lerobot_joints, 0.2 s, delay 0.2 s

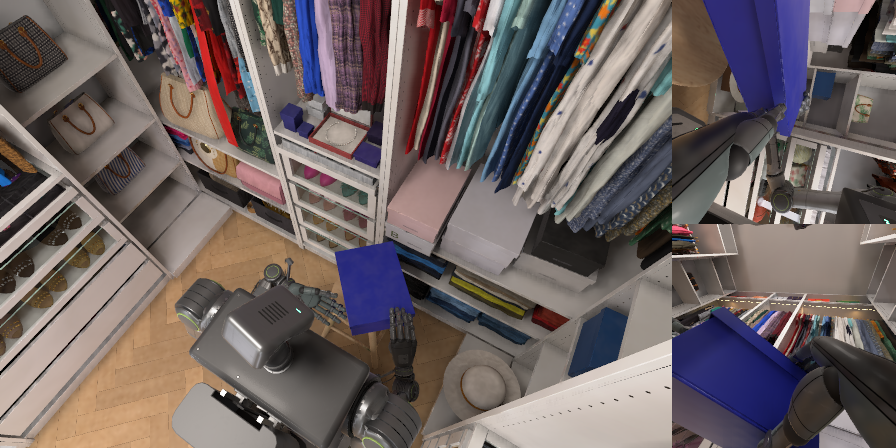R joints -20 -3 88 -39 67 42, 422 -126 695, 81 58 -7, 5 4 100, 112, tips 17 -10 147, 24 125 148, 4 115 151, -15 116 146, -33 117 126. L joints -12 8 103 101 -101 50, 288 105 768, -52 -70 48, -43 71 56, 35, tips 66 -123 88, 32 -171 115, 6 -182 121, -21 -172 116, -47 -143 105. Torso joints 637. Camera -23 -242 2107, 42 31 -86, 52 -85 -5
{"right_j1.pos": -19.6, "right_j2.pos": -2.6, "right_j3.pos": 88.2, "right_j4.pos": -39.2, "right_j5.pos": 67.1, "right_j6.pos": 42.4, "right_grip.pos": 98, "right_thumb_x.pos": 16.7, "right_thumb_y.pos": -10.2, "right_thumb_z.pos": 147.2, "right_index_x.pos": 24.4, "right_index_y.pos": 124.7, "right_index_z.pos": 148.1, "right_middle_x.pos": 4.2, "right_middle_y.pos": 115.4, "right_middle_z.pos": 150.7, "right_ring_x.pos": -15.4, "right_ring_y.pos": 115.9, "right_ring_z.pos": 146.3, "right_little_x.pos": -33.4, "right_little_y.pos": 116.7, "right_little_z.pos": 125.7, "left_j1.pos": -11.6, "left_j2.pos": 7.9, "left_j3.pos": 103.5, "left_j4.pos": 101.3, "left_j5.pos": -100.7, "left_j6.pos": 50.5, "left_grip.pos": 31, "left_thumb_x.pos": 66.4, "left_thumb_y.pos": -123.4, "left_thumb_z.pos": 88.3, "left_index_x.pos": 31.8, "left_index_y.pos": -170.8, "left_index_z.pos": 115.0, "left_middle_x.pos": 5.6, "left_middle_y.pos": -182.4, "left_middle_z.pos": 120.9, "left_ring_x.pos": -21.0, "left_ring_y.pos": -172.2, "left_ring_z.pos": 115.6, "left_little_x.pos": -47.0, "left_little_y.pos": -143.4, "left_little_z.pos": 105.1, "t1.pos": 636.6}

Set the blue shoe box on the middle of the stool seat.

{"right_j1.pos": -19.5, "right_j2.pos": -2.7, "right_j3.pos": 87.6, "right_j4.pos": -38.8, "right_j5.pos": 67.7, "right_j6.pos": 42.1, "right_grip.pos": 85, "right_thumb_x.pos": 19.7, "right_thumb_y.pos": 18.8, "right_thumb_z.pos": 151.2, "right_index_x.pos": 24.1, "right_index_y.pos": 113.0, "right_index_z.pos": 151.1, "right_middle_x.pos": 5.0, "right_middle_y.pos": 104.8, "right_middle_z.pos": 150.8, "right_ring_x.pos": -14.9, "right_ring_y.pos": 111.1, "right_ring_z.pos": 147.0, "right_little_x.pos": -33.4, "right_little_y.pos": 117.4, "right_little_z.pos": 125.5, "left_j1.pos": -11.4, "left_j2.pos": 7.8, "left_j3.pos": 103.2, "left_j4.pos": 101.1, "left_j5.pos": -101.2, "left_j6.pos": 50.4, "left_grip.pos": 31, "left_thumb_x.pos": 66.4, "left_thumb_y.pos": -123.4, "left_thumb_z.pos": 88.3, "left_index_x.pos": 32.4, "left_index_y.pos": -172.4, "left_index_z.pos": 112.9, "left_middle_x.pos": 5.1, "left_middle_y.pos": -182.1, "left_middle_z.pos": 121.3, "left_ring_x.pos": -21.0, "left_ring_y.pos": -172.3, "left_ring_z.pos": 115.6, "left_little_x.pos": -47.6, "left_little_y.pos": -145.6, "left_little_z.pos": 101.0, "t1.pos": 613.8}
